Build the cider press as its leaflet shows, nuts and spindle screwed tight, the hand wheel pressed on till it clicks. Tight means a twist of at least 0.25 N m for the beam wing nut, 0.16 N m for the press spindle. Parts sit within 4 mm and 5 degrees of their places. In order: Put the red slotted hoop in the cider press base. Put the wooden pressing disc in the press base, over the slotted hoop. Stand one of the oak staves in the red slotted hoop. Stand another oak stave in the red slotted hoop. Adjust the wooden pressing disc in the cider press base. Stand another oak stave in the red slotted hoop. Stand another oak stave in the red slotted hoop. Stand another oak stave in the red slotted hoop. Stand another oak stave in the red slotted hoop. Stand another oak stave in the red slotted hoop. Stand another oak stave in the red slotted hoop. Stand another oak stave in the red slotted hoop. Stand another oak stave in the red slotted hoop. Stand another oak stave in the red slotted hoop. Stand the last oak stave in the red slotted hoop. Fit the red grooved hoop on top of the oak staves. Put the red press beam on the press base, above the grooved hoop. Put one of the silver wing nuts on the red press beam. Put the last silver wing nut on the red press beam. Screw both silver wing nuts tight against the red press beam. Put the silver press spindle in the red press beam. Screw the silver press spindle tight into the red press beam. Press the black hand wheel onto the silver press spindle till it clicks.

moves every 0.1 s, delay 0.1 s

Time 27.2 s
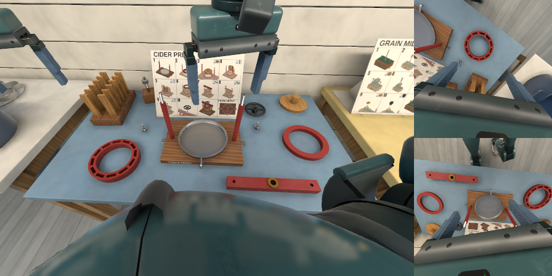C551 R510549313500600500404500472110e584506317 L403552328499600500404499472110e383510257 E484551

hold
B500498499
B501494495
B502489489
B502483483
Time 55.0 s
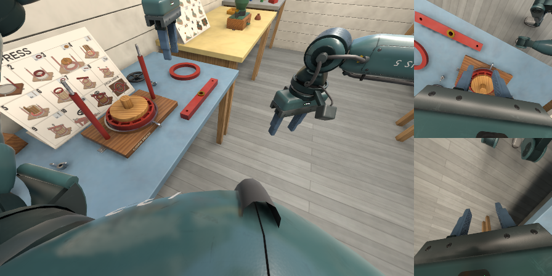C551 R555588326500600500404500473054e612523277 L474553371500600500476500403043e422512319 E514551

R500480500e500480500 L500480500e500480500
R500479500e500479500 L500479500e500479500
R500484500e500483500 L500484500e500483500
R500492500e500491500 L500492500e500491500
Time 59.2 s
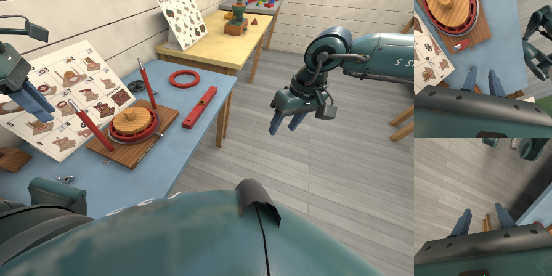C551 R555588326500600500404500473054e611523277 L408564314504600495553494416027e370540262 E514551

L445522465494483509500e504475439
L445521465492483510500e510463449
L444521465490483511500e514455460
L444521465490483511500e517453474
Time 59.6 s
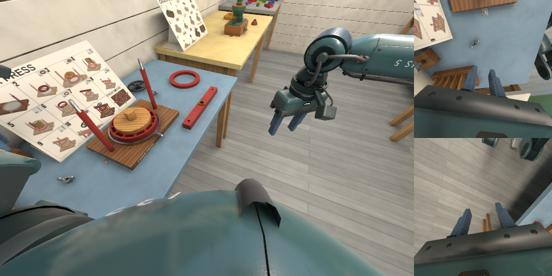C551 R555588326500600500404500473054e612523277 L384573299493599484574494432027e371531236 E514551

L445520464490483510500e514467484
L446520464490483509500
L448520466490484508500
L458517472493488506500
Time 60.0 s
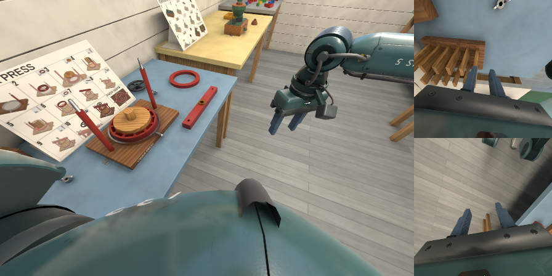C551 R555588326500600500404500473054e612523277 L360582283486593466589497454027e377516228 E514551

L470512481497492504500
L484507490499495503500
L494503497
L499501500
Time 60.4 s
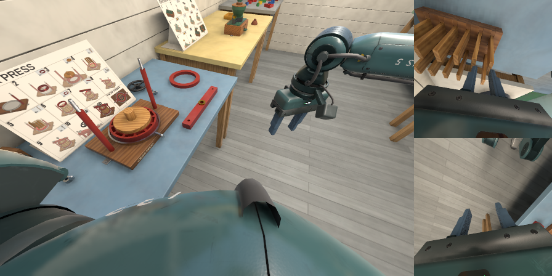C551 R555588326500600500404500473054e612523277 L349586275485591460593500465027e377515228 E514551

hold
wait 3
L508507499
L515514498499501501500
L511518498e498505500
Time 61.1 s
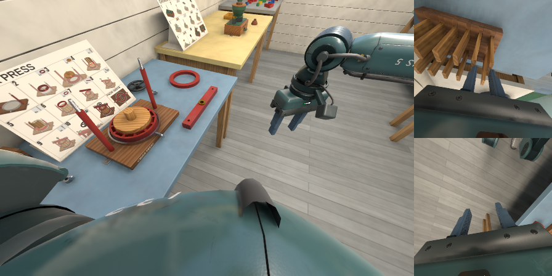C551 R555588326500600500404500473054e612523277 L350587275485591460593500464027e377515228 E514551

L504519499
L500513500
hold
hold
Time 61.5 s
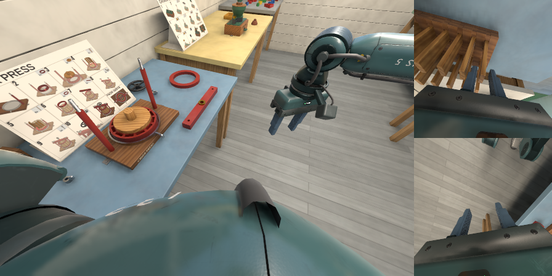C551 R555588326500600500404500473054e612523277 L353594275484590460593500463027e377516229 E514551

L500500500500500500474
hold
hold
hold
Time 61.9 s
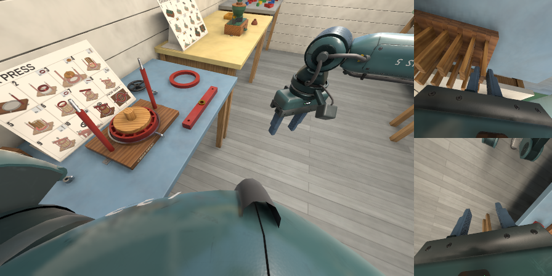C551 R555588326500600500404500473054e612523277 L353594275484590460593501464012e376516229 E514551

hold
hold
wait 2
L500482501
L502465505501502499500
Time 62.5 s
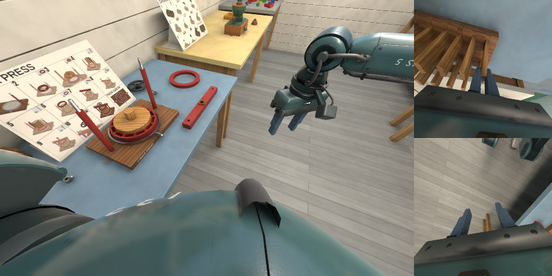C551 R555588326500600500404500473054e612523277 L353594275484590460593500463009e377516229 E514551

L510461521502509498500
L519465541503517496500
L523468551503520496500e494496527
L525469555503522495500e496489534
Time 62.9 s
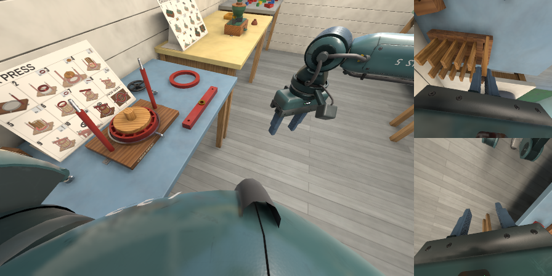C551 R555588326500600500404500473054e612523277 L358577287481592466585499448009e377514231 E514551

L526472555503523496500e499485538
L528475555504523497500e501486539
L530479555504523498500e503489540
L533483555503523498500e504493543
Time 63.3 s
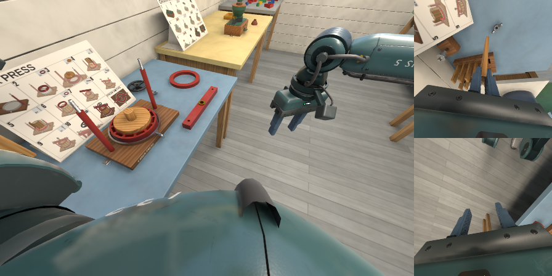C551 R555588326500600500404500473054e612523277 L370565311476594477563498423009e376509247 E514551

L536488553502523499500e502503544
L537493550502522500500e503507544
L537497546502520500500e509499541
L536499543502519500500e519484537
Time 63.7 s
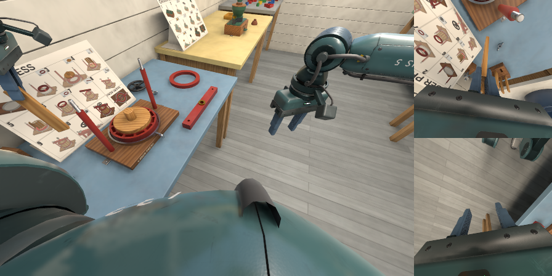C551 R555588326500600500404500473054e612523277 L383561331471595487537499407009e378509266 E514551

L537499545502520501500e527476537
L540499549502522502500
L543499551502523503500
L544500552502523504500
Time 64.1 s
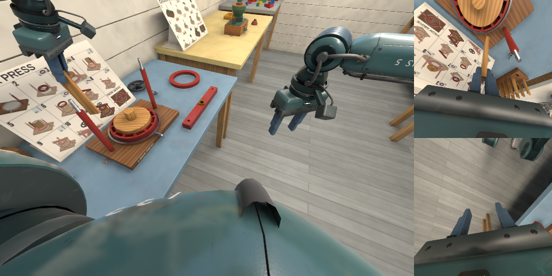C551 R555588326500600500404500473054e612523277 L402560353467594499504500400009e389500283 E514551

L544502552501523504500
L544506552501522505500e538504541
L539518546501520505500e527520539
L528537535501515504500e520525532
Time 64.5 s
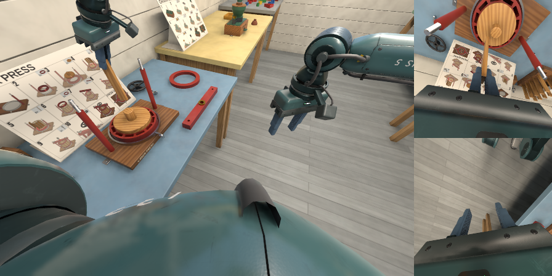C551 R555588326500600500404500473054e611523277 L421562375462592511471500404009e406497301 E514551

L517545522501510503500e514521523
L508539510
L502526502
L499513500
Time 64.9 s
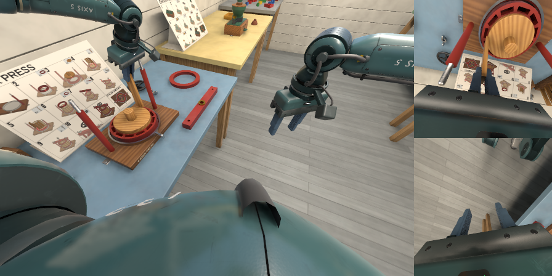C551 R555588326500600500404500473054e612523277 L428579383460590516459499409010e413506312 E514551

hold
hold
hold
L498511500499500499500
hold
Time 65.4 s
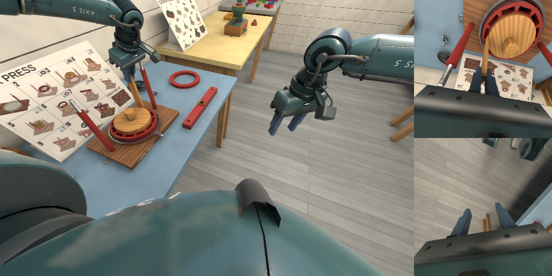C551 R555588326500600500404500473054e611523277 L428579384460590517459499409009e413507313 E514551

hold
L503515499
L506519499
L508522500
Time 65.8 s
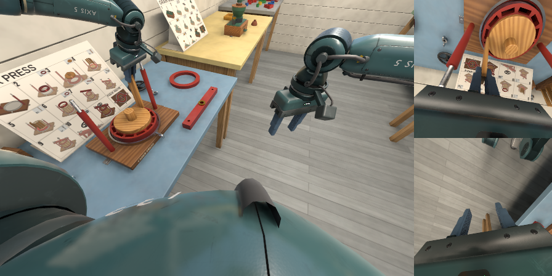C551 R555588326500600500404500473054e611523278 L429579384460590517459499409010e413507314 E514551

L506525501
L504527502
L499521502
L499518499
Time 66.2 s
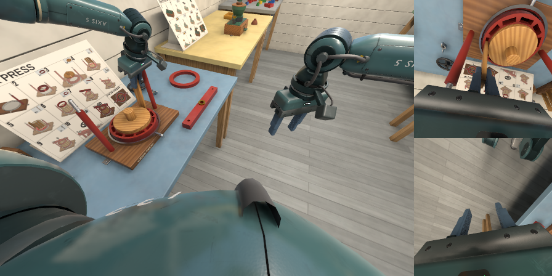C551 R555588326500600500404500473054e612523277 L432585384460590517459499409010e416509315 E514551

L498524500
L496524500
L495519501
hold
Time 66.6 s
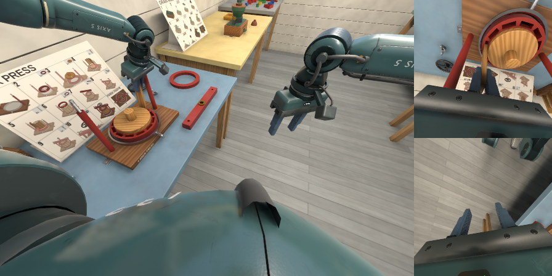C551 R555588326500600500404500473054e611523277 L433589384460590517459499409010e416510317 E514551

hold
L495506501
L495499501
L495493501
L497488500
